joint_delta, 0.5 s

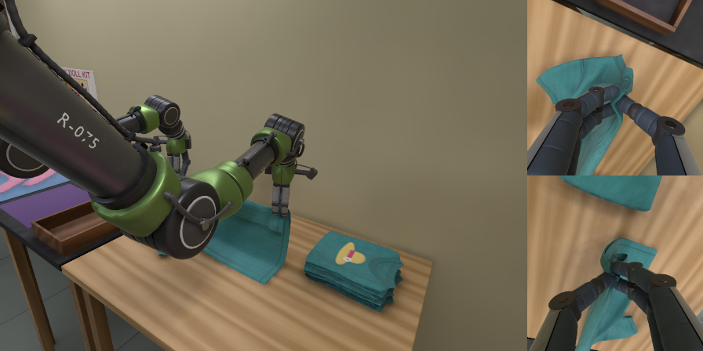R joints -2 34 69 14 -65 158, 748 -180 159, -1 0 -100, -93 -38 1, 0, tips 0 -7 145, 12 5 147, -12 4 147. L joints -4 35 67 -13 -63 -160, 758 190 161, -1 0 -100, 97 24 -1, 0, tips 0 9 145, 12 -3 147, -12 -4 146. Torso joints 687. Base. Camera 90 -502 557, 80 46 -38, 51 -86 3

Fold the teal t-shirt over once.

R497490516496496504501t500525485i500481490m500480490 L502489514503498497500t500476487i500520489m500519490 B512500499
